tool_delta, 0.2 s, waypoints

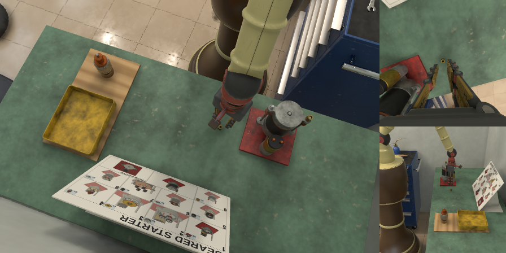R 118 811 254, -1 100 -1, -81 0 59, 25. Base. Camera 1741, 1 96 28, 100 -1 0

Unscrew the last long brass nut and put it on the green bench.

R500500448500499525504 B500500500
